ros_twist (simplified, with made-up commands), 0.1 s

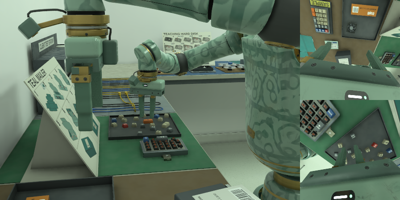R 473 -137 77, 2 0 -100, 94 -34 2, 25. L 575 385 257, 0 0 -100, 0 -100 0, 110. Base. Camera 495 866 408, -3 -96 -27, -100 3 0

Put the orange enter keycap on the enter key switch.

right_twist: {linear: {x: -0.012, y: -0.217, z: -0.032}, angular: {x: 0.03, y: 0.00, z: -1.72}}
right_gripper: {position: 0.025}
left_twist: {linear: {x: 0.000, y: 0.000, z: 0.000}, angular: {x: 0.00, y: 0.00, z: 0.00}}
left_gripper: {position: 0.110}
cmd_vel: {linear: {x: 0.000, y: 0.000}, angular: {z: 0.00}}
